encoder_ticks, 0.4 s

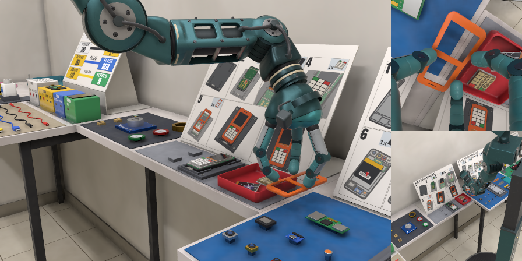R joints 39 20 70 -38 -78 -104, 377 -326 50, 0 0 -100, 35 94 0, 47, tips 0 -37 153, 25 15 151, -25 15 151. Torso joints 812. Base. Camera -263 -535 310, 81 52 -26, 53 -85 -2
2491,2280,2840,1610,1156,862,47,0,-37,153,25,15,151,-25,15,151,812,0,0,2048

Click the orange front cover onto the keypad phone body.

2347,2231,2922,1589,1044,950,33,0,-27,150,20,11,149,-19,11,149,812,0,0,2048
